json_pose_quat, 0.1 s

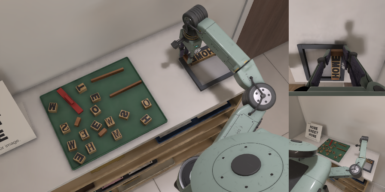R 659 -344 73, 0 1 -100, 99 -16 0, 35. Base. Camera 147 267 1226, 36 -27 -89, -61 -79 -1
{"arm": {"position": [0.659, -0.344, 0.073], "rotation": [0.005, -0.760, -0.650, -0.004], "gripper": 0.035}, "base": [0.000, 0.000, 0.000]}

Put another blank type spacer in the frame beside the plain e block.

{"arm": {"position": [0.657, -0.351, 0.071], "rotation": [0.003, -0.760, -0.649, -0.002], "gripper": 0.000}}
